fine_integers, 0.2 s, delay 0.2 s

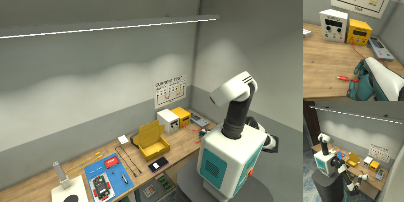R 357 -426 31, 17 34 -93, 89 -45 0, 13, tips 17 28 106, 17 66 108, 6 44 74, -10 40 66, -21 40 59. Base. Camera -181 488 999, 70 -52 -50, -61 -79 -4
35731,-42608,3054,-24669,-15221,-4833,1258,1744,2751,10645,1727,6650,10782,620,4368,7425,-995,3988,6583,-2126,3958,5935,0,0,0

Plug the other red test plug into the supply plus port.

36762,-40408,71,-24679,-15232,-4816,1233,1754,2706,10674,1682,6642,10826,616,4318,7412,-1002,4022,6571,-2074,3958,5856,21,3,3
